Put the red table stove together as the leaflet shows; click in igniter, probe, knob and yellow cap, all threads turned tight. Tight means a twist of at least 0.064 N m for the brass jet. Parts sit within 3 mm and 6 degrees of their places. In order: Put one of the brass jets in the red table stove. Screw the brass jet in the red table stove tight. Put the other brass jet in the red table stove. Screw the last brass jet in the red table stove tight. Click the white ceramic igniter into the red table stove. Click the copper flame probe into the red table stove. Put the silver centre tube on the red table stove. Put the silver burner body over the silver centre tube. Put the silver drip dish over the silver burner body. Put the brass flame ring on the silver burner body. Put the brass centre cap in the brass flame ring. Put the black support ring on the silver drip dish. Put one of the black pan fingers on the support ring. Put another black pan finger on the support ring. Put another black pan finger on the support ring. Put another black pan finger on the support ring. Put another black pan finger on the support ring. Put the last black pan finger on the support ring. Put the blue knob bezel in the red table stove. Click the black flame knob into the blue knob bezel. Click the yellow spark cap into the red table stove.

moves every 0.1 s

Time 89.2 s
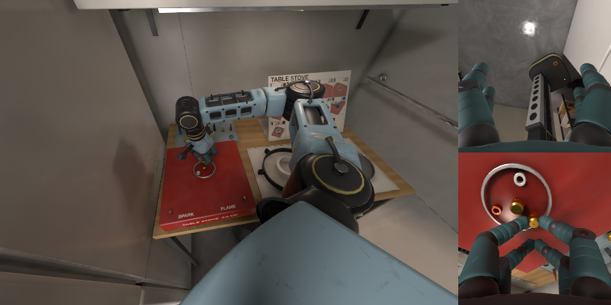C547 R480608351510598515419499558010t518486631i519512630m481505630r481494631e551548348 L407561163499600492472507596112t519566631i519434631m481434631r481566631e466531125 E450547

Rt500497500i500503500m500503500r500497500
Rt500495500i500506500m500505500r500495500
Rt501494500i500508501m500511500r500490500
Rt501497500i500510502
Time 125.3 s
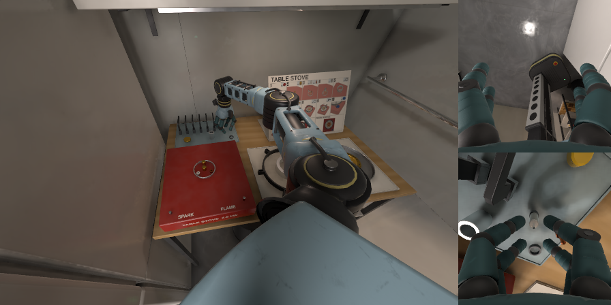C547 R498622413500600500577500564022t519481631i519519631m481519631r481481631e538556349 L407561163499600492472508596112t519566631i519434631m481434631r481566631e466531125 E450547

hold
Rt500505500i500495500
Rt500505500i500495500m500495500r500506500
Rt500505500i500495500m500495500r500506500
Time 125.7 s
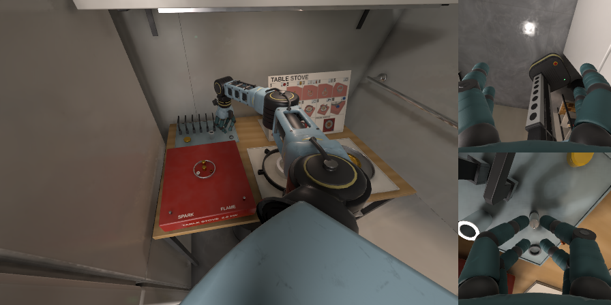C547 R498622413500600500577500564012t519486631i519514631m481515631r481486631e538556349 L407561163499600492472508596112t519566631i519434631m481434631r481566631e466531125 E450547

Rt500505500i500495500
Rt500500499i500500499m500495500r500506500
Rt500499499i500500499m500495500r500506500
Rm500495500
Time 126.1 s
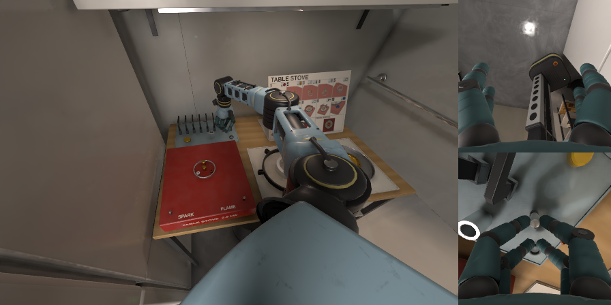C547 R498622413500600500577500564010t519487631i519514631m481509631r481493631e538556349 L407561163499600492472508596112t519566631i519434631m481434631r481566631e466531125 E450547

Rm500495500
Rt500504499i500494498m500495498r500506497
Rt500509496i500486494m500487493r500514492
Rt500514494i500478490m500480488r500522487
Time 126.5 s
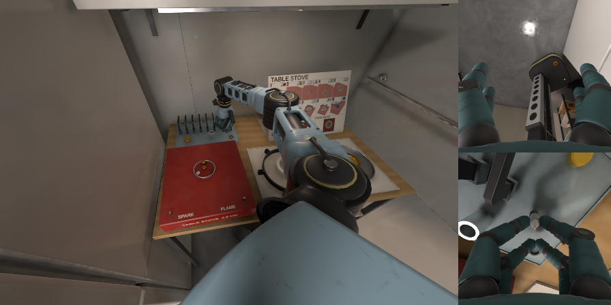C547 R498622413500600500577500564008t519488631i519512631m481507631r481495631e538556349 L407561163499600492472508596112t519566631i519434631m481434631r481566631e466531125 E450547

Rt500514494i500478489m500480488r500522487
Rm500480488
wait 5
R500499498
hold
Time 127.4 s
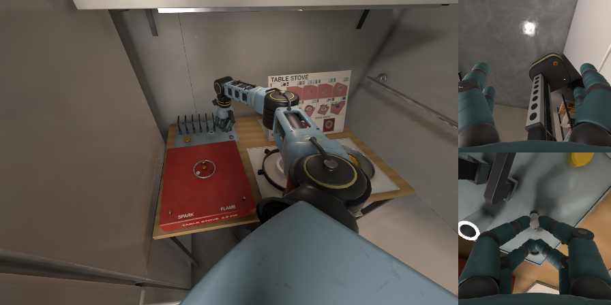C547 R498622413500600500577500564006t519489630i519511630m481506630r481496631e539556349 L407561163499600492472508596112t519566631i519434631m481434631r481566631e466531125 E450547

hold
R501499499
hold
hold
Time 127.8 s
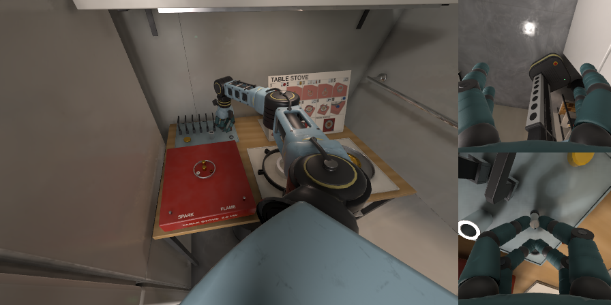C547 R498622413500600500577500564006t519489630i519511630m481506630r481496631e539556349 L407561163499600492472508596112t519566631i519434631m481434631r481566631e466531125 E450547

R501485499
R500470497
R497457486500496500500
R494452471500492500500e529482499
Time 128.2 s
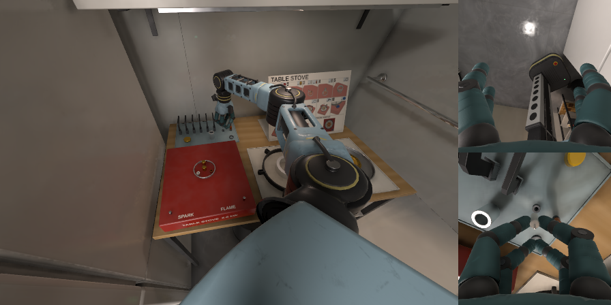C547 R497615412500600500577500564006t519489630i519511630m481506630r481496631e541553349 L407561163499600492472508596112t519566631i519434631m481434631r481566631e466531125 E450547

R490459452500487500500e539483496
R487469437500484500500
R485480427499481500500
R484485423499480500500
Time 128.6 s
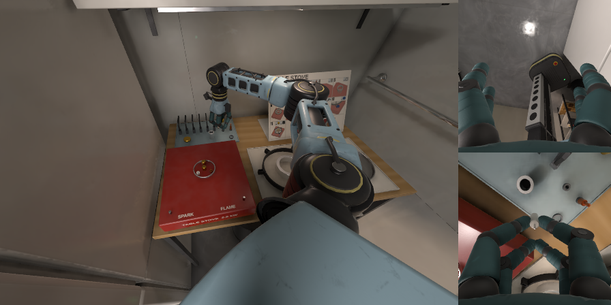C547 R493604393500600501564499577006t519489630i519511630m481506630r481496631e553549348 L407560163499600492472508596112t519566631i519434631m481434631r481566631e466531125 E450547

R484487422499479500500
R483487421499478500500
R483487421498477500500
R483487421498478500500
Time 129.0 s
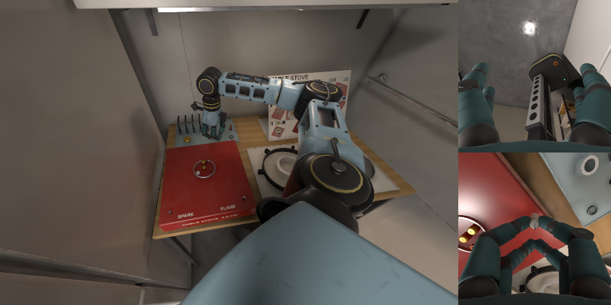C547 R487600370500600501545499589006t519489630i519511630m481506630r481496631e560548346 L407560163499600492472508596112t519566631i519434631m481434631r481566631e466531125 E450547

R483488421498479500500
R482488422499480499500e491496504
R483490425499482499500e485496506
R484494431499484500500e482497506
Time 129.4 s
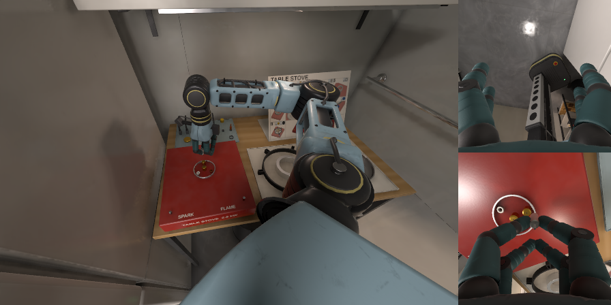C547 R482597349500600501527499596006t519489630i519511630m481506630r481496631e558548346 L407561163499600492472508596112t519566631i519434631m481434631r481566631e466531125 E450547

R488506446498488500500e484501506
R493516464498492500500e489503503
R497517480
R499511491
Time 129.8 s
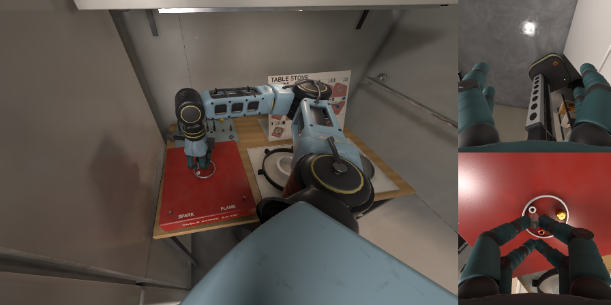C547 R479600335500600500517500599006t519489630i519511630m481506630r481496631e554548348 L407561163499600492472508596112t519566631i519434631m481434631r481566631e466531125 E450547

hold
hold
hold
hold
R500504499502500501500
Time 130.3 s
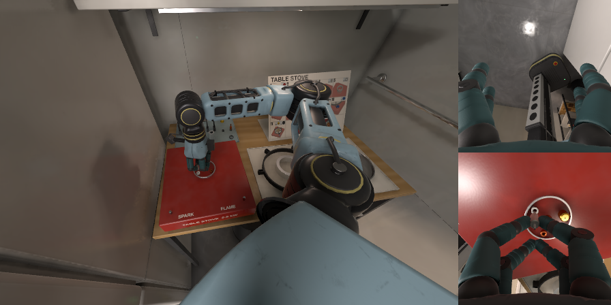C547 R479601335500600500517500599006t519489630i519511630m481506630r481496631e554548348 L407561163499600492472508596112t519566631i519434631m481434631r481566631e466531125 E450547

R500508499
R501510499502500501500
R501509499
R501508500501500500500
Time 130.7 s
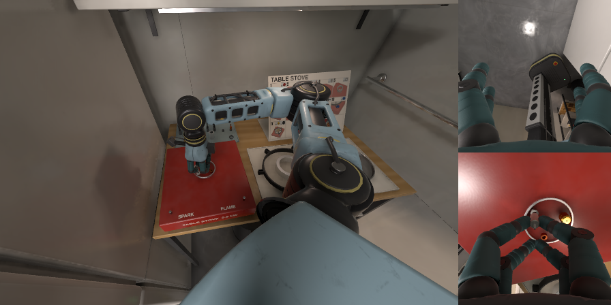C547 R478603335499600502517498599006t519489630i519511630m481506630r481496631e554549348 L407561163499600492472508596112t519566631i519434631m481434631r481566631e466531125 E450547

R501507500
R501506500
R501505500
hold
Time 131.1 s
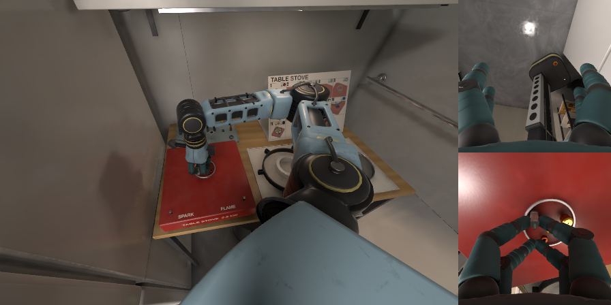C547 R479606335500600502517498599006t519489630i519511630m481506630r481496631e554550348 L407561163499600492472508596112t519566631i519434631m481434631r481566631e466531125 E450547

hold
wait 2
Rt500522488i500467478m500468477r500533475
R500500499t500532477i500455459m500457457r500543455
R500502499t500534475i500454455m500456453r500545451
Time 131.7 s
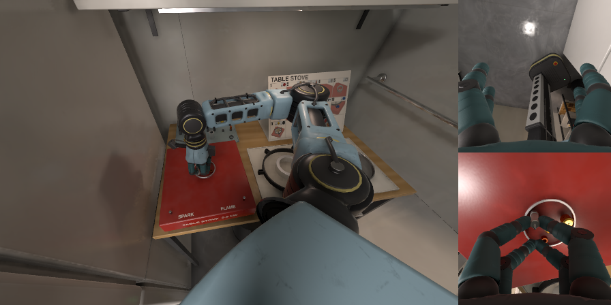C547 R479606335499600502517498599005t519490630i519511630m481506630r481496630e554550347 L407561163499600492472508596112t519566631i519434631m481434631r481566631e466531125 E450547

R500505499r500544451
R501507500i500453454
R501509500
R501511500
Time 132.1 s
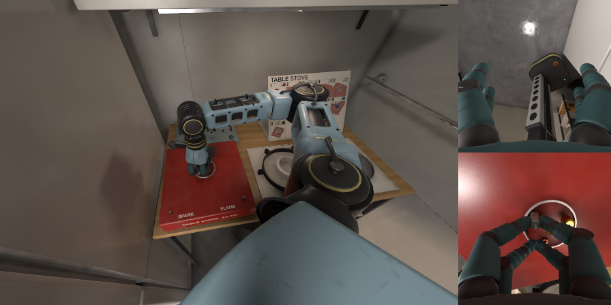C547 R478607335499600502517498599004t518491629i519511630m481505630r481497630e554550348 L407561163499600492472507596112t519566631i519434631m481434631r481566631e466531125 E450547

R501513500
R501513500
hold
hold
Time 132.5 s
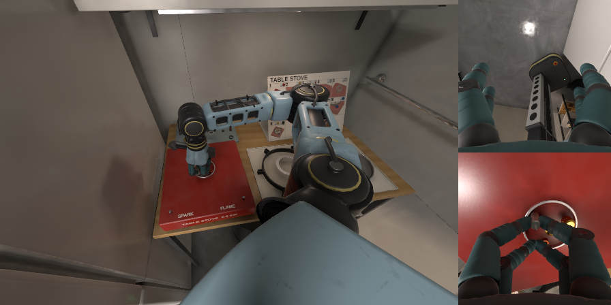C547 R478607336498600503517497599004t518491628i519511630m481505630r481497630e554550348 L407561163499600492472507596112t519566631i519434631m481434631r481566631e466531126 E450547

hold
R501508500t500528481i500456463m500459461r500541459
R500504500t500525485i500460469m500463468r500538466
R500500500t500523487i500462473m500465472r500536470
R500498500t500521489i500464476m500467475r500534473
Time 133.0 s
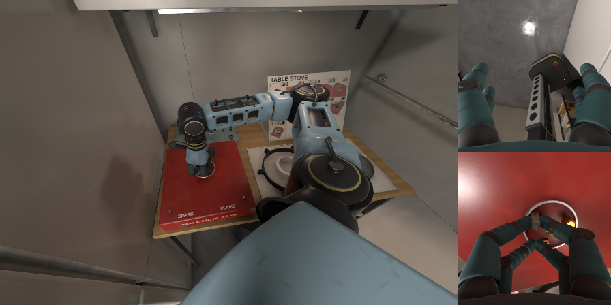C547 R478607335498600503517497599004t518491629i519512630m481506630r481496630e554550348 L407561163499600492472507596112t519566631i519434631m481434631r481566631e466531125 E450547

R500497500t500520489i500466478m500469477r500532475
R500497500t500520489i500467479m500470478r500531476
Rt500519490i500468481m500471480r500530478
Ri500469481
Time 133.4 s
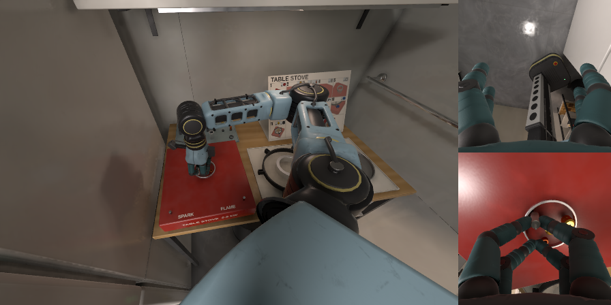C547 R478607335499600502517498599005t518490629i519512630m481506630r481496630e554550347 L407561163499600492472508596112t519566631i519434631m481434631r481566631e466531125 E450547

Ri500469482m500472481r500529479
Ri500470482
Rt500518490
hold
Rt500518491r500528480
hold
R501500499t500514493i500477488m500479487r500522486
Rt500505498i500492497m500492496r500508496
Rt500499500i500501500m500501500r500499500
Rt500497500i500503500m500503500r500497500
Rt500495500i500505500m500505500r500495500
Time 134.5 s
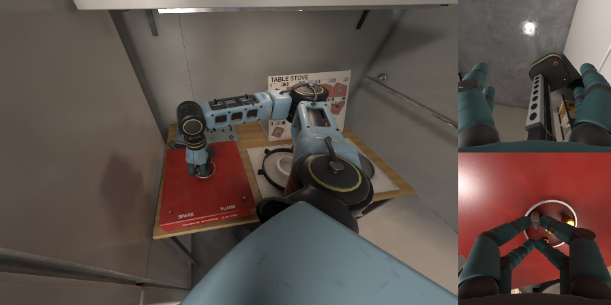C547 R478607335499600502517498599009t518488630i519514631m481508631r481494631e554550348 L407561163499600492472508596112t519566631i519434631m481434631r481566631e466531125 E450547

Rt500493501i500505500m500508500r500489500
Ri500505500m500508500
Rt500498501i500501500r500492500
hold
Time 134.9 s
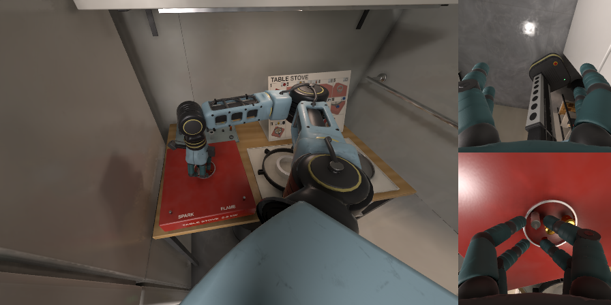C547 R478607335499600502517498599021t518482631i519519631m481516631r481485631e554550348 L407561163499600492472508596112t519566631i519434631m481434631r481566631e466531125 E450547

hold
Rr500499500
hold
hold
R501500500
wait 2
R501484501
R502471505500502500500
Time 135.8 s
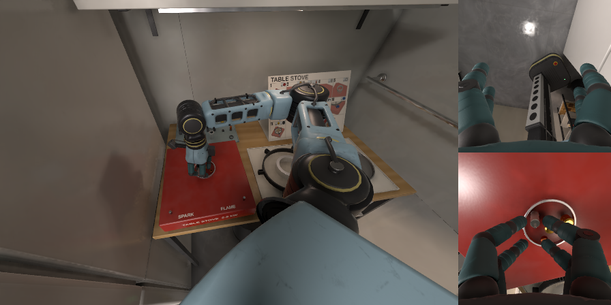C547 R479605335499600502517498599019t518483631i519518631m481517630r481483631e554550347 L407561163499600492472508596112t519566631i519434631m481434631r481566631e466531125 E450547

R509470524500507500500
R517480545500513500500t500498500i500501500m500502500r500498500
R524495565500519500500
R529505576499523500500
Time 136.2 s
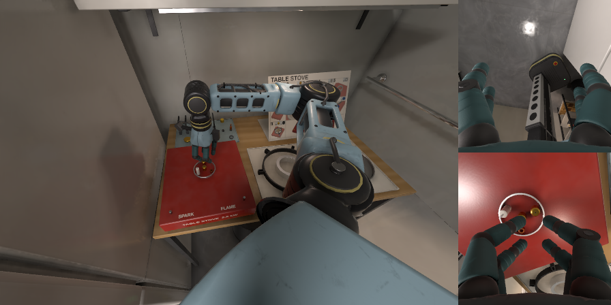C547 R483599348500600502530498595021t518481631i519518631m481519631r481481631e559548346 L407561163499600492472507596112t519566631i519434631m481434631r481566631e466531125 E450547

R531512581499527500500
R532515583500529500500
R532516584500530500500
R532516584501531500500e497501502
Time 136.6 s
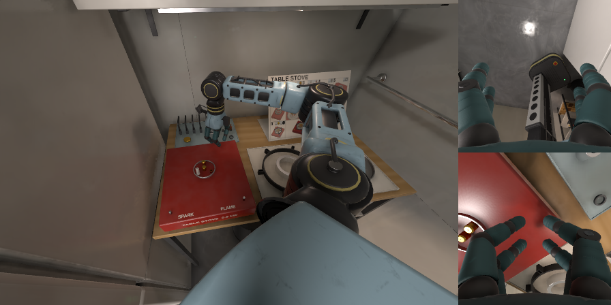C547 R491603370500600500554500584021t518481631i519519631m481519631r481481631e563549344 L407561163499600492472507596112t519566631i519434631m481434631r481566631e466531125 E450547

R532516584501530500500e490500505
R531517584501529500500
R530516581501526500500
R529516576501523499500
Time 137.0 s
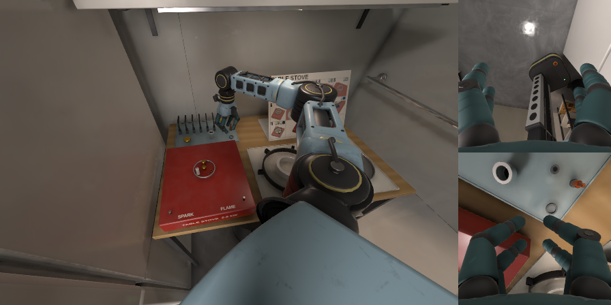C547 R502608399499600498579501561021t518481631i519519631m481519631r481481631e558549346 L407560163499600492472507596112t519566631i519434631m481434631r481566631e466531125 E450547

R524518562502518499500
R518519545502513499500
R511515527
hold
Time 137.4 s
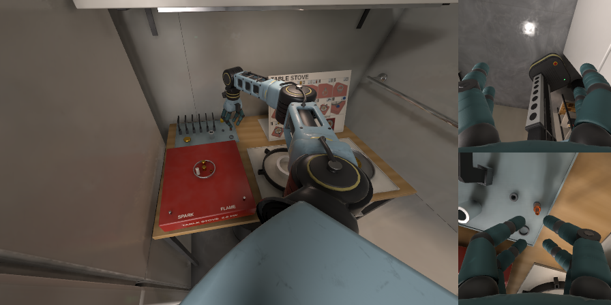C547 R507613413500600499587501550021t518481631i519519631m481519631r481481631e548552348 L407560163499600492472508596112t519566631i519434631m481434631r481566631e466531125 E450547

hold
R501501501
hold
hold
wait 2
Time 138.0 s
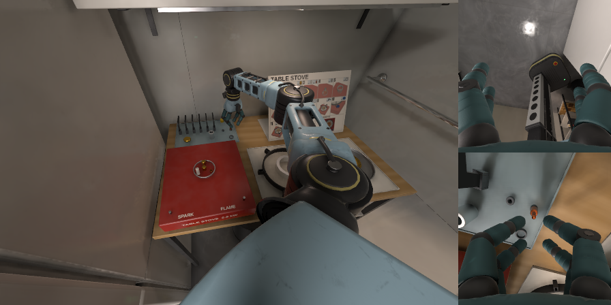C547 R507614414500600500587500549021t518481631i519519631m481519631r481481631e546552349 L407560163499600492472508596112t519566631i519434631m481434631r481566631e466531125 E450547

hold
R500499499
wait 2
R500504499
R500510499
R500517499
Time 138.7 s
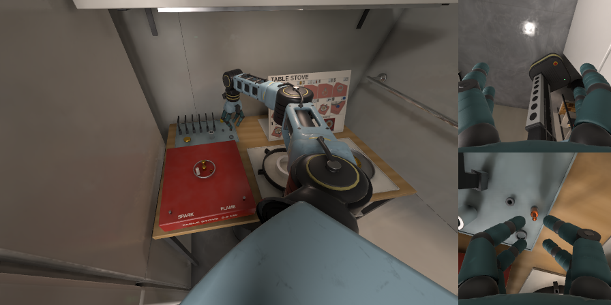C547 R507616414500600500587500549021t518481631i519519631m481519631r481481631e546553349 L407560163499600492472508596112t519566631i519434631m481434631r481566631e466531125 E450547

R500520499
R501520498
R500516499
R501510498
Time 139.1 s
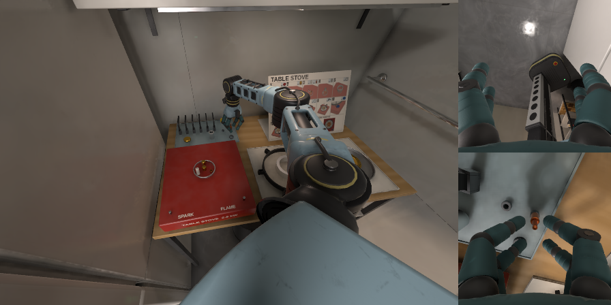C547 R507622414500600500587500549021t518481631i519519631m481519631r481481631e545555349 L407560163499600492472508596112t519566631i519434631m481434631r481566631e466531125 E450547

R501505499
hold
Rt500504500i500496500m500496500r500505500
hold
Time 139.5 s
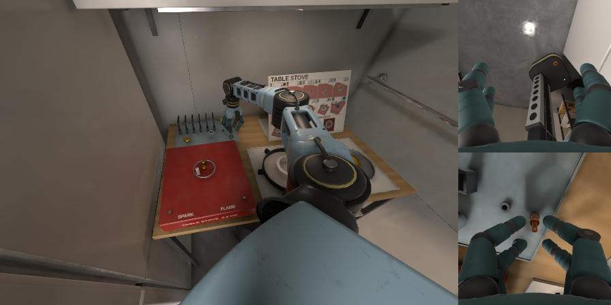C547 R507623414500600500587500549018t518482631i519517631m481518631r481482631e545555349 L407560163499600492472508596112t519566631i519434631m481434631r481566631e466531125 E450547

Rt500504500i500496500
Rt500504500i500496500m500496500r500505500
Rt500504500i500496500r500505500
Rt500504500i500496500m500496500r500505500
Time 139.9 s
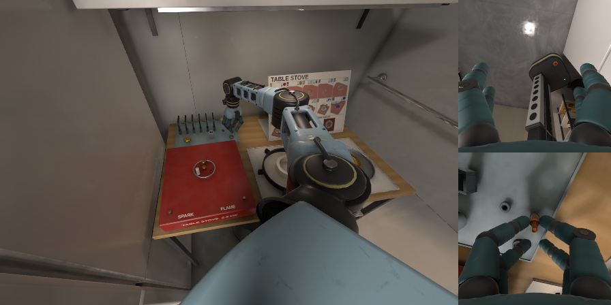C547 R507623414500600500587500549010t518487631i519513631m481514631r481488631e545555349 L407560163499600492472508596112t519566631i519434631m481434631r481566631e466531125 E450547

Rt500504500i500495500m500496500r500505500
Rt500499500i500501500r500505500
Ri500501500m500496501r500505500
Rm500496500r500505500
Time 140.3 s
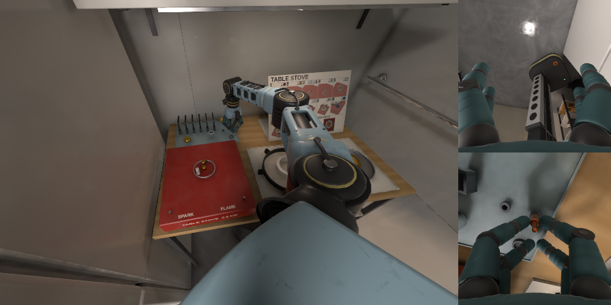C547 R507623414500600500587500549011t518486631i519514632m481510631r481493631e545555349 L407560163499600492472508596112t519566631i519434631m481434631r481566631e466531125 E450547

Rr500503500
Rm500495500
R500499499t500505498i500491497m500492497r500508496
Rt500505500i500494500m500496500r500502500
Rt500501500i500499499m500498499r500502499
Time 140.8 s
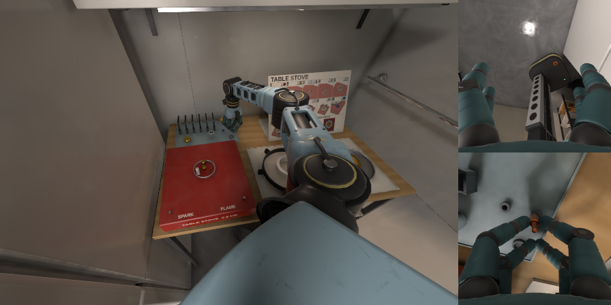C547 R507623414500600500587500549009t518487631i519512631m481507631r481495631e545555349 L407560163499600492472508596112t519566631i519434631m481434631r481566631e466531125 E450547

Rt500505498i500491496m500490495r500510495
Rt500510495i500482491m500482490r500519490
Rt500514493i500477488m500477487r500523486
hold
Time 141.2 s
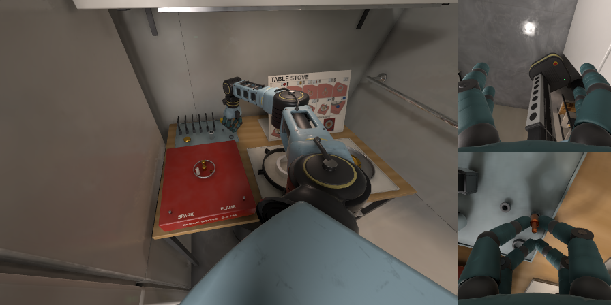C547 R507623414500600500587500549006t518489630i519511631m481506631r481496631e545555349 L407560163499600492472508596112t519566631i519434631m481434631r481566631e466531125 E450547

hold
R501483499
R500467496
R497455481500496501500
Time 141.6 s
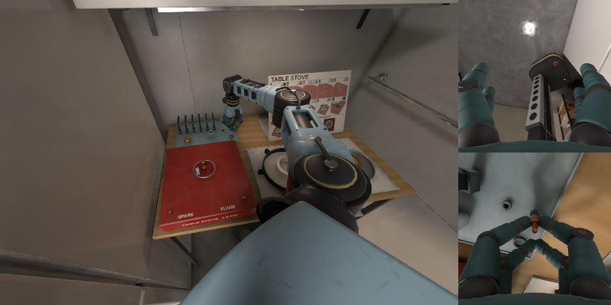C547 R507620414500600500587500550006t518489630i519511631m481506631r481496631e546554348 L407560163499600492472508596112t519566631i519434631m481434631r481566631e466531125 E450547

R493453462500493500500
R489461442500488500500e547485489
R486472427500486500500e545488487
R483482417499484500500
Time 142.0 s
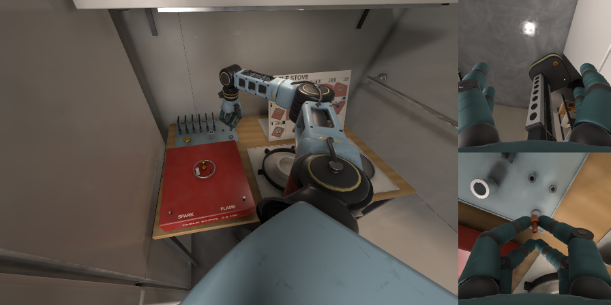C547 R504607400500600501582499558006t518489630i519511631m481506631r481496631e558550346 L407560163499600492472508596112t519566631i519434631m481434631r481566631e466531125 E450547

R482487413499482500500
R482489412498481500500
R483490412498481500500
R483490412498482500500
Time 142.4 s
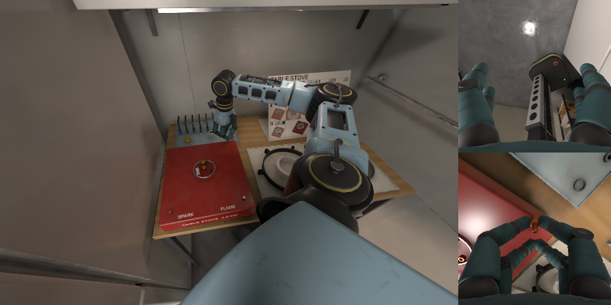C547 R498603374500600502569499572006t518489630i519511631m481506631r481496631e568548342 L407561163499600492472508596112t519566631i519434631m481434631r481566631e466531125 E450547

R483490413498482500500
R483490416499484500500
R483492421499485500500
R486499434499489500500
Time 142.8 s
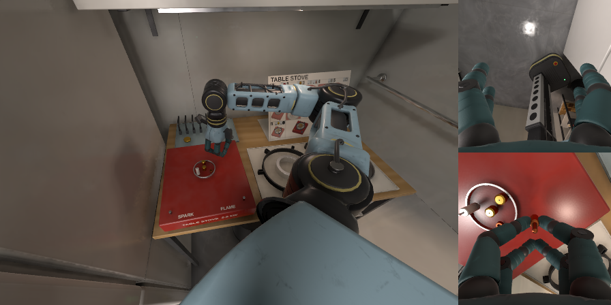C547 R492600349500600502555499583006t518489630i519511631m481506631r481496631e568548342 L407561163499600492472508596112t519566631i519434631m481434631r481566631e466531125 E450547

R490505449498492500500
R494507468
hold
R499502493499499500500
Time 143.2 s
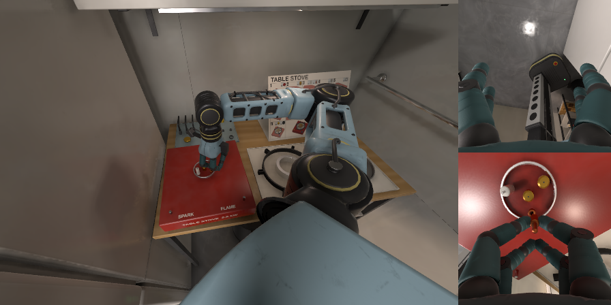C547 R490602336500600501549499587006t518489630i519511631m481506631r481496631e566549343 L407561163499600492472508596112t519566631i519434631m481434631r481566631e466531125 E450547

hold
hold
hold
R500506499500500499500
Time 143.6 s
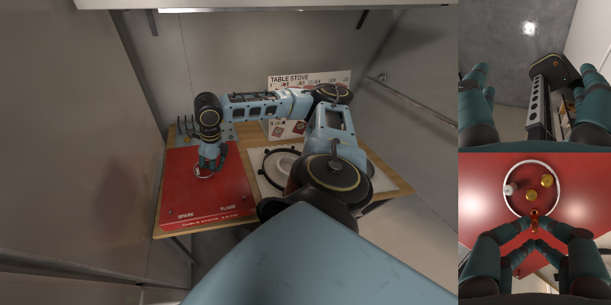C547 R489602336500600500549500587006t518489630i519511631m481506631r481496631e565549343 L407561163499600492472507596112t519566631i519434631m481434631r481566631e466531125 E450547

R500511499501500498500
R501513499
R501511500
R501507499
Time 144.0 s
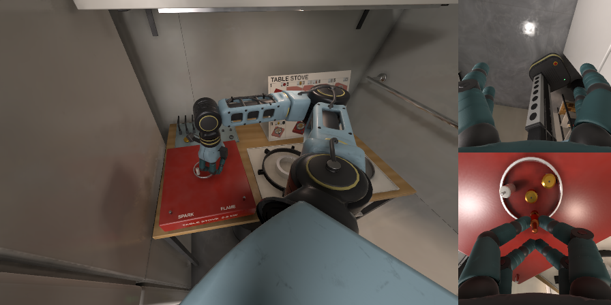C547 R490606336502600501549498587006t518489630i519511631m481506631r481496631e564550344 L407561163499600492472508596112t519566631i519434631m481434631r481566631e466531125 E450547

R501505499
hold
hold
R500501500
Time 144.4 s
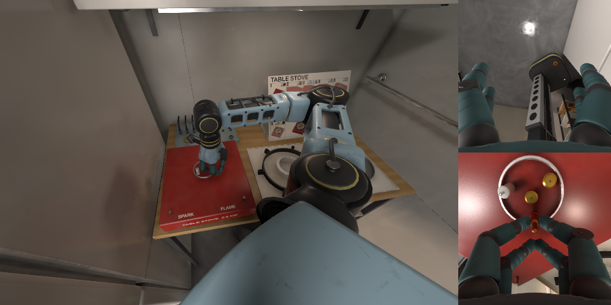C547 R490607336502600501549498587006t518489630i519511631m481506631r481496631e564550344 L407561163499600492472508596112t519566631i519434631m481434631r481566631e466531125 E450547

hold
hold
hold
Rt500516492i500473484m500473483r500527482
Rt500527483i500459468m500460466r500540465
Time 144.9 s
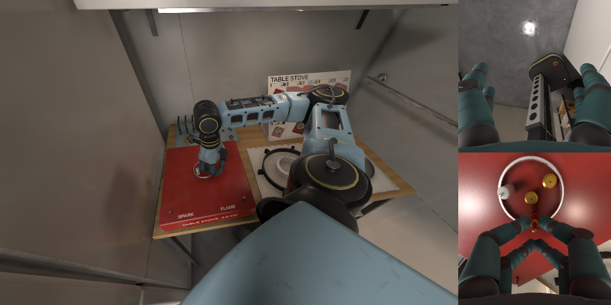C547 R489607336502600501549498587005t518489630i519511631m481506631r481496631e564550344 L407561163499600492472508596112t519566631i519434631m481434631r481566631e466531125 E450547

R501502499t501533476i500453455m500454452r500546451
R501505499t501533476i500453454m500454451r500546450
R501507499
R501508500
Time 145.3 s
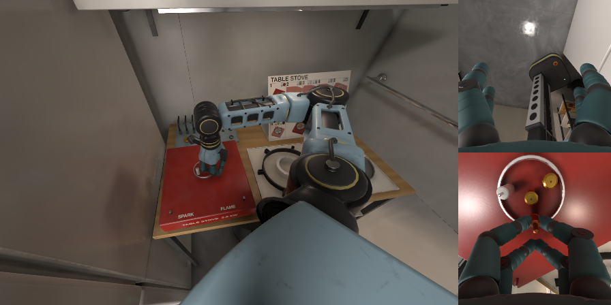C547 R489608336502600502549498587004t519491629i519511630m481505631r481497631e564550344 L407561163499600492472507596112t519566631i519434631m481434631r481566631e466531125 E450547

R501511500t499531477i500453453
R501512500e498500501
R501512500e498499501
hold
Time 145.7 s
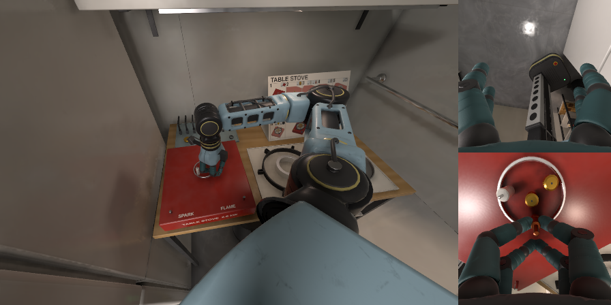C547 R489608336501600503549497587003t518491628i519511630m481505631r481497631e564550344 L407561163499600492472507596112t519566631i519434631m481434631r481566631e466531126 E450547

R502510500
hold
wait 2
R501503500t501529481i500454458m500455455r500544454
R501498500t501525485i500458466m500459463r500541462
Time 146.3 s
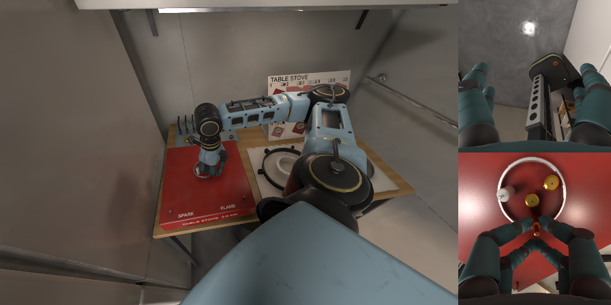C547 R489608336500600503549497587003t518492627i519512630m481505631r481497631e564549344 L407561163499600492472507596112t519566631i519434631m481434631r481566631e466531126 E450547

R501497500t501522488i500460471m500462468r500538467
R500497500499500499500t500521489i500463474m500464472r500536471
Rt500520490i500465477m500465474r500534474
Rt500517491i500468480m500469478r500531477
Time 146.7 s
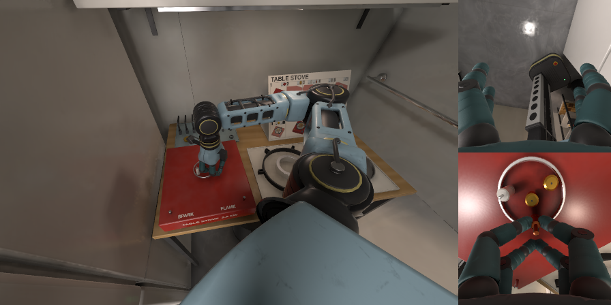C547 R489608336502600502549498587004t519491628i519512631m481506631r481496631e564549344 L407560163499600492472508596112t519566631i519434631m481434631r481566631e466531125 E450547

Rt500512495i500476487m500476486r500523485
Rt500511496i500478489m500478488r500522487
Rt500513495i500475487m500475486r500524485
Rt500515493i500473485m500473483r500527483
Rt500513494i500475487m500475485r500524485
Rt500512495i500477489m500477487r500522487
R501500499t500509496i500481491m500481490r500518490
Rt500503499i500493498m500493497r500507497
Rt500499500i500501500m500501500r500499500
Rt500497500i500503500m500503500r500497500
Rt500495500i500505499m500505499r500495499
Rt500491501i500505499m500509500r500489500
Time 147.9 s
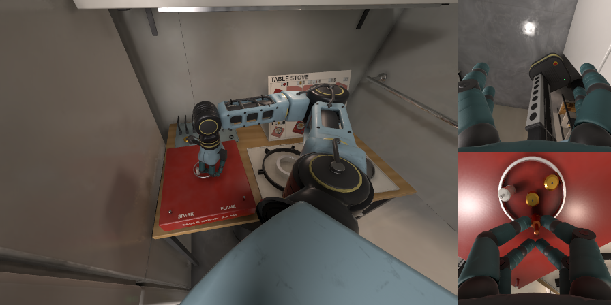C547 R489607335502600502549498587012t518488629i519516632m481509631r481493631e564549344 L407560163499600492472507596112t519566631i519434631m481434631r481566631e466531125 E450547

Rt500493501r500490500
Rt500498501i500501500r500492500
Ri500499500m500503500
Rt500501501
